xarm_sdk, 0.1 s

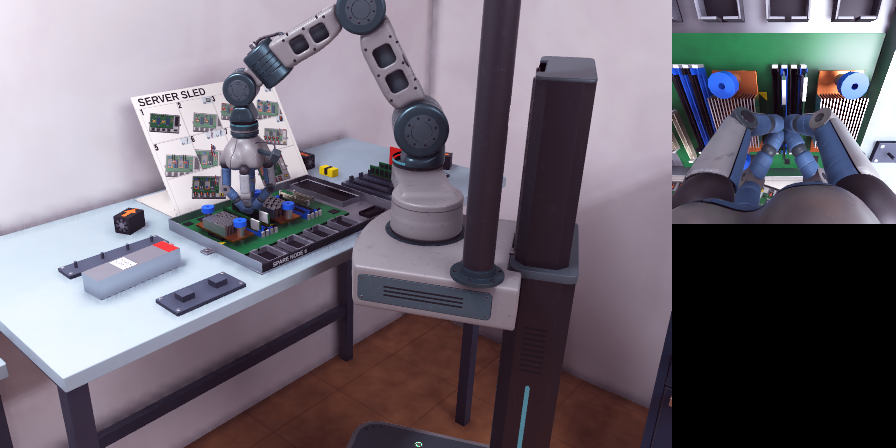R 466 -55 58, 0 -1 -100, 94 34 -1, 4, tips 0 -12 156, 11 0 156, 0 11 156, -12 0 156. Base. Camera -149 1161 584, 30 -87 -39, -95 -32 0
arm.set_servo_cartesian([465.7, -54.5, 58.4, -179.7, 0.5, 109.9])
arm.set_gripper_position(22)
arm.move_thumb(0.0, -11.7, 155.6)
arm.move_index(11.4, 0.0, 156.3)
arm.move_middle(0.0, 11.4, 156.5)
arm.move_ring(-11.7, 0.0, 156.3)
base.move(0.0, 0.0, 0.0)

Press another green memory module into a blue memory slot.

arm.set_servo_cartesian([464.6, -54.4, 53.3, -179.0, 0.6, 109.9])
arm.set_gripper_position(0)
arm.move_thumb(0.0, 7.5, 143.0)
arm.move_index(-20.2, 0.0, 132.0)
arm.move_middle(0.0, -20.7, 131.8)
arm.move_ring(20.1, 0.0, 132.4)
